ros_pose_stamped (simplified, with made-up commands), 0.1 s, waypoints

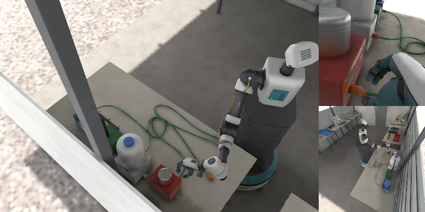R 586 -454 77, 33 -34 -88, -52 -84 13, 27, tips 14 26 124, 24 67 125, 6 68 125, -10 42 58, -22 41 53. Base. Camera 1211 -401 1608, -56 -15 -81, -24 97 -2
pose: {position: {x: 0.5861, y: -0.4541, z: 0.0774}, orientation: {x: 0.936, y: -0.251, z: 0.212, w: 0.127}}
gripper: {position: 0.0266}
thumb: {thumb_x: 0.0144, thumb_y: 0.0264, thumb_z: 0.1235}
index: {index_x: 0.0236, index_y: 0.0674, index_z: 0.1251}
middle: {middle_x: 0.0063, middle_y: 0.0685, middle_z: 0.1255}
ring: {ring_x: -0.0103, ring_y: 0.0415, ring_z: 0.0584}
little: {little_x: -0.0222, little_y: 0.0407, little_z: 0.0532}
base: {forward: 0.0000, left: 0.0000, turn_left: 0.000}

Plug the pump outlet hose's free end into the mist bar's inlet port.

pose: {position: {x: 0.5505, y: -0.4206, z: 0.1019}, orientation: {x: 0.966, y: -0.065, z: 0.238, w: 0.081}}
gripper: {position: 0.0288}
thumb: {thumb_x: 0.0145, thumb_y: 0.0255, thumb_z: 0.1235}
index: {index_x: 0.0237, index_y: 0.0680, index_z: 0.1251}
middle: {middle_x: 0.0063, middle_y: 0.0681, middle_z: 0.1251}
ring: {ring_x: -0.0103, ring_y: 0.0410, ring_z: 0.0634}
little: {little_x: -0.0215, little_y: 0.0401, little_z: 0.0580}
base: {forward: 0.0004, left: -0.0002, turn_left: 0.001}
